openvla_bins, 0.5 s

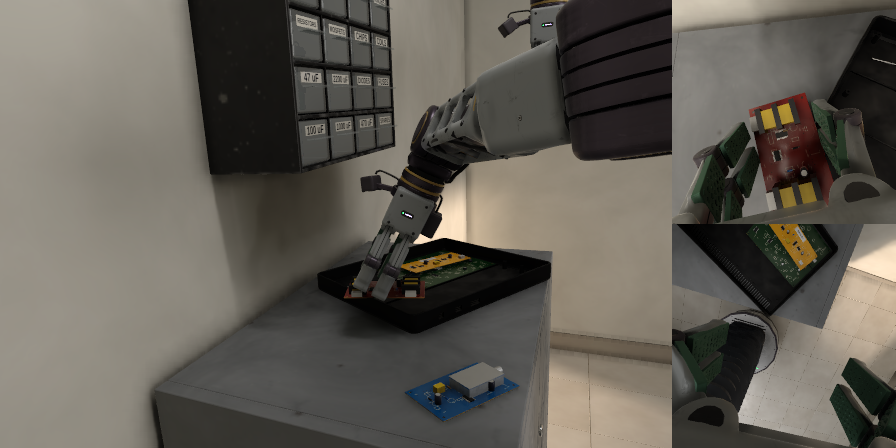R 391 -239 902, 7 97 22, 44 -23 87, 112. L 62 80 756, -39 87 29, 19 -24 95, 69. Camera 340, -7 -97 -22

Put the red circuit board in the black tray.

128 128 128 128 128 128 255 181 122 173 121 37 107 118
